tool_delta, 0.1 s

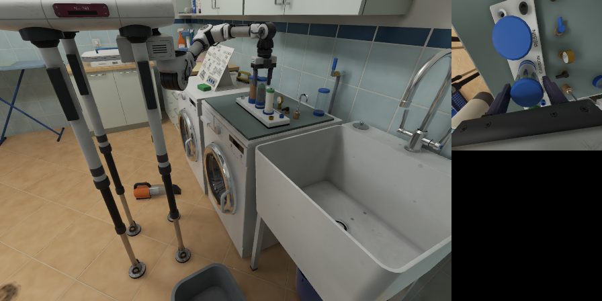R 176 288 1076, -1 100 0, 94 1 35, 64. Base. Camera 1307, 0 53 85, 100 1 0

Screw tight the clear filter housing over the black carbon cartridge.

R500500500500500500460 B500500500
